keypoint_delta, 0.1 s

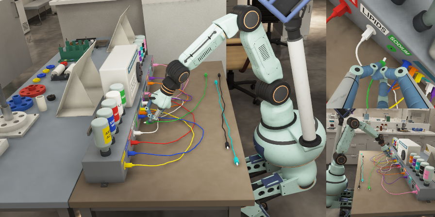R -118 699 1223, -53 85 2, -11 -9 99, 5, tips 0 -6 145, -11 -5 126, -6 13 149. Base. Camera 767, -4 47 88, 100 9 0

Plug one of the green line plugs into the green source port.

R484508500497498509500499499t500514491i501500501m510483492 B500500500
